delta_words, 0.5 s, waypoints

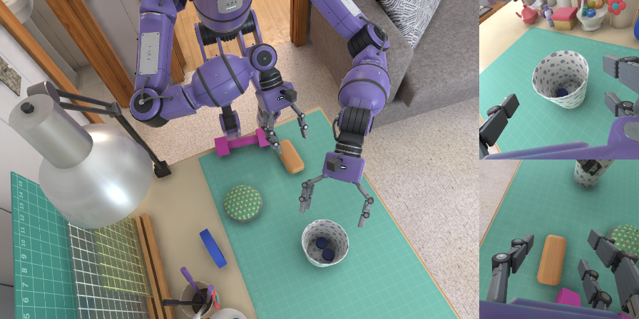R 47 837 514, 26 77 -58, -91 0 -41, 82. L 133 823 265, -26 55 -79, -92 11 39, 128. Camera 1786, -11 87 48, 99 12 0

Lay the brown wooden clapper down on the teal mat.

R right 0 tipaway 0 L right 7 up 30 away 23 tipaway 0 open 1
